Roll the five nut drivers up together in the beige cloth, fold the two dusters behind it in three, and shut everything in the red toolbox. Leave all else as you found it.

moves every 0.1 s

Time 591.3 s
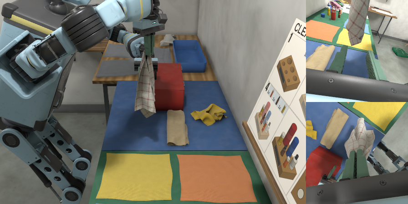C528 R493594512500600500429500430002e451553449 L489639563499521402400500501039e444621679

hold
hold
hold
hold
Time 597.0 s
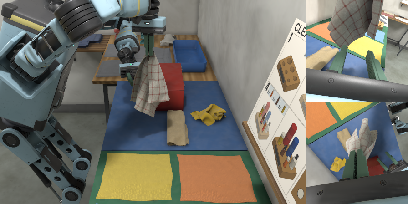C528 R493593512500600500404500529002e448547451 L481639549530521407405500470039e457600671

R500500500500516500500 L496500493500495500500
R500500500500516499500e501502499 L496501493501495500500
R500500500500516499500 L496501493501495500500
R500500500500515500500 L497500494500495500500
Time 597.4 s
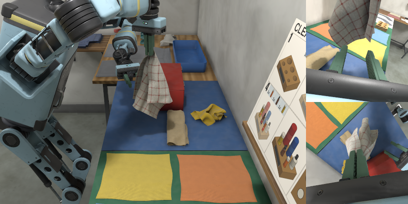C528 R493593512500600500414500551002e448547451 L479640546537521409407500463039e462597666

R500500500501513500500 L497500495500496500500
R500500500500511500500 L496500495500497500500
R500500500500510500500 L497500495500497500500
R500500500500509500500 L498501496500497500500
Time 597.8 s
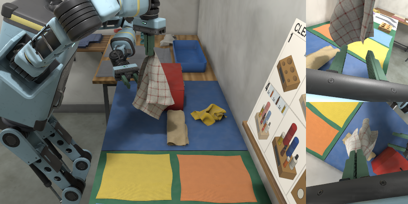C528 R493593512500600500423500564002e447546451 L478640544541521411409500458039e464597662

R500500500500507499500 L498501497500498500500
R500500500500505499500 L498500498500499500500
L499499499500499500500e503496496
L500500500
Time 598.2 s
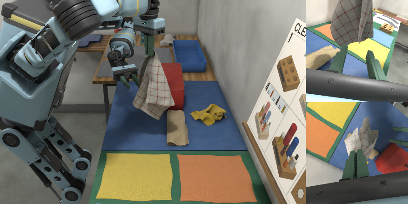C528 R493593512500600500430500571002e447546451 L477640543543521412410500456039e466597660

hold
hold
hold
hold
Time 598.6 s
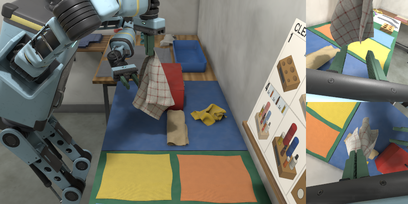C528 R493593512500600500430500571002e447546451 L477640543544521412411500455039e466597660

hold
hold
hold
L501500494
L502501488500500500497
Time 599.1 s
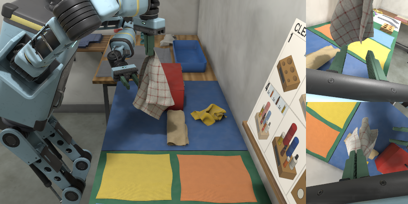C528 R493593512500600500430500571002e447546451 L477640542544521412411500455039e466597659

L503503483
L504503481
L505503480
L506503480500500500497
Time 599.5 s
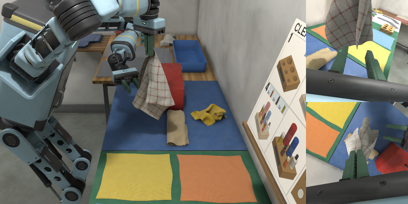C528 R493594512500600500430500571002e447546451 L479641534544521412411500455036e470598651

L506503482
L507503484
L506503486
L505503488500500500497
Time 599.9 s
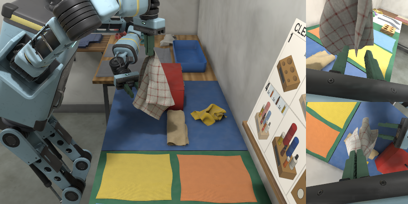C528 R493594512500600500430500571002e447546451 L482642527544521412411500455033e473600644

L504502491
L503501493
L502501496
hold
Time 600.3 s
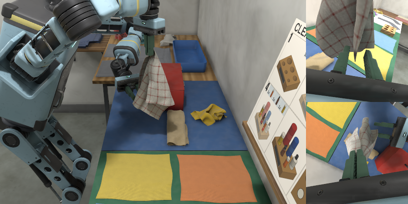C528 R493593512500600500430500571002e447546451 L483643524544521412411500455030e473601641

L500500500
hold
L500500500500500500470
hold
hold
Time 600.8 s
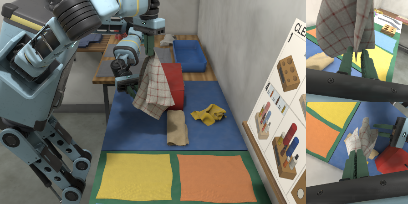C528 R493594512500600500430500571002e447546451 L483643524544521412411500455010e473601641

hold
hold
hold
hold
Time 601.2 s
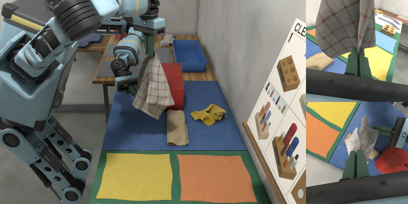C528 R493594512500600500430500571002e447546451 L483643524544521412411500455002e473601641

hold
hold
hold
R501499499 L501497504504501501500
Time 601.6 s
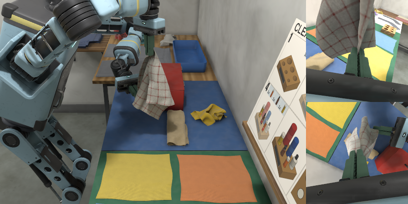C528 R493594512500600500430500571002e447546451 L483643524544521412411500455002e473601641

R502499497 L503495509508503503500e500467503
R504498495 L505493512510504505500e498456505
R504499494 L506493514512505506500e495452504
R504500494 L507492516513505506500e492446501
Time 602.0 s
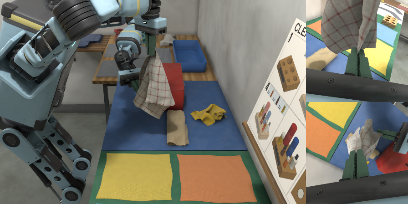C528 R494593510500600500430500571002e447546450 L485640528537535414408500460002e473584642

R504501494e499500498 L507491517514505505500e489443498
R505501494e500503498 L507491518515505505500
R504503493 L507491518515506506500
R504504492 L508490518514505505500
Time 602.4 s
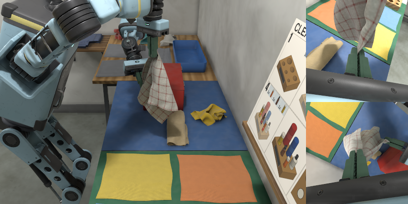C528 R496594507500600500430500571002e447547449 L488636536527555421405500467002e467561641

R503505493 L509489518514505504500
R503508494 L509490518515505505500
R503510494 L509490518515505505500
R503512494 L509491517515505504500
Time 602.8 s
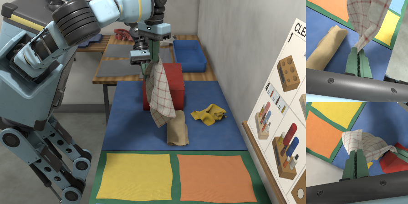C528 R498597505500600500430500571002e447549447 L492631544518572433403500474002e457542633

R503513494 L509491517515506503500
R503514495 L509491516515506503500
R503516496 L510491516515506503500e488486479
R503518497 L510492514514505503500e494494485
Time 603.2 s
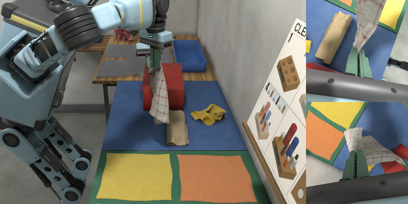C528 R499603502501600500430501571002e448552445 L496627551509586449402500483002e450532622

R503519498 L510494514515505502500e498498487
R502519499 L510494513515505502500e499499486
R502519499 L510494512515505502500e501501485
R502521500 L509496511515506502500e503503485
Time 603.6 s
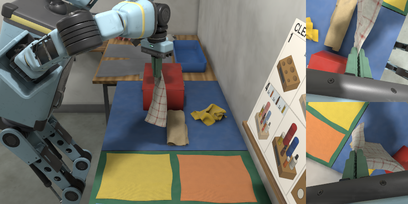C528 R500611502500600500430501571002e449555444 L500624557504595469401500489002e449532616

R503520501 L509497510514506501500e504505487
R503519502 L509497509513505501500e506506489
R502517502 L508499508512504501500e507507491
R502514502 L507498506510504500500e506506492
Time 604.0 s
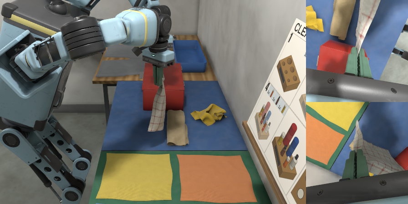C528 R501620502501600500430501571002e451558444 L504623561500599488400500497002e452534612

R502513501 L505500505509503500500e505506493
R501510501 L504499504507503500500e504505494
R501508501 L504499503505502500500e504505496
L502500502503501500500
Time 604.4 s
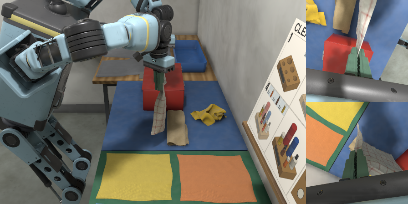C528 R502624503501600500430501571002e452560445 L506623562500600499400500500002e454536609

hold
hold
hold
L500500500
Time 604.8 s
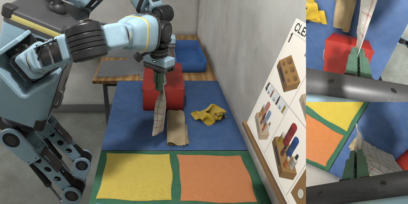C528 R502625503501600500430501571002e452560445 L506623563500600500400500501002e454537609

hold
R500500500500500501500
hold
hold
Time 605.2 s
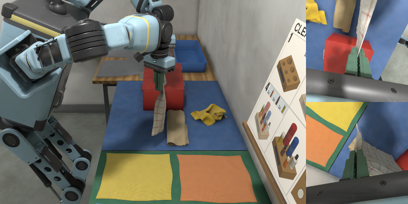C528 R502625503500600500430500571002e453560445 L506623563500600500400500501002e454537609

hold
R500501499500496500500 L500501500
R501502499500491500500 L500502500e504503505
R501503499500488500500 L500503500e505504507
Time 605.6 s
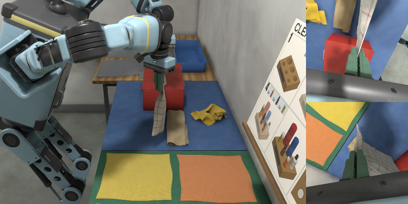C528 R502625503500600500427500568002e453561445 L506623563500600500400500501002e454537610

R501503499500486500500 L500503501e504504506
R501504499500485500500 L499503500e504504505
R501503499500484500500 L499503500e504504505
R501502499500483500500 L500503500e504504505
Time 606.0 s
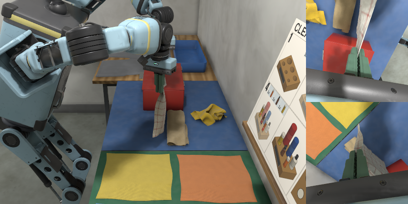C528 R502626502500600500414500552002e453562444 L506624563500600500400500501002e456539612

R501504499500483501500 L499504501e505505505
R502504499500484501500 L500503500e504504505
R501504499500484500500 L500503500e504505505
R501503499500484500500 L500503500e504505505
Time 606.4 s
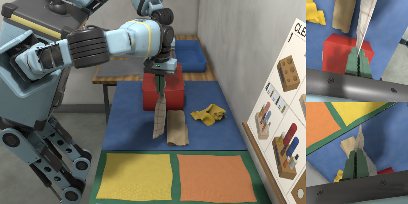C528 R503628502500600500403500526002e453564443 L506626563500600500400500501002e458541614

R501503499499484500500 L499503501e505505504
R502502499499486500500 L499502501e504504505
R501503499500487500500 L499503500e504505505
R501503499500489501500 L500503500e504505505
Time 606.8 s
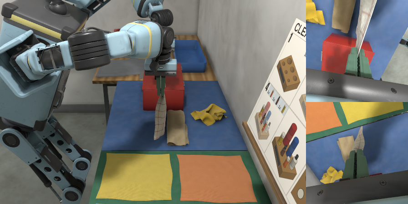C528 R503629501500600500400500504002e454566443 L505627563500600500400500500002e460543616

R500502499500491500500 L500502500e504505505
R500501499500493500500 Le503504505
R500501499500494500500 L500502501
hold
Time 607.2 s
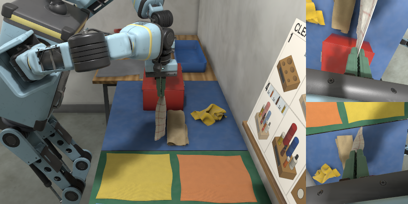C528 R503630501500600500400500493002e454566443 L506628563500600500400500500002e461544618

hold
hold
hold
hold
R501505499 L500504500e504506503
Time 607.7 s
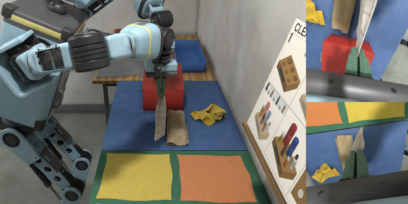C528 R503630501500600500400500492002e454566443 L506628563500600500400500500002e461544618

R502509499 L501509500e507510505
R502513500 L501513500e509513506
R501514500 L501514500e509514507
R496516500 L496515501e508514508
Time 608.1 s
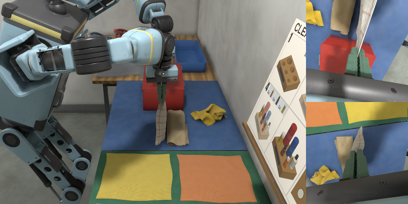C528 R504636501500600500400500492002e455568443 L506634563500600500400500500002e464550620

R492514500 L492514501e507513510
R489513500 L489513500e505510510
R488512500 L488512500e503506506
R487513499 L487512500e502504503
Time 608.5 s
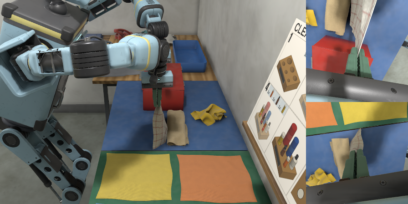C528 R499641501500600500400500492002e454571441 L501640563500600500400500500002e467554624

R487512499 L487511500e500500502
R487511500 L487511501e499498500
R487511500 L487512501
R487512500 L486512501
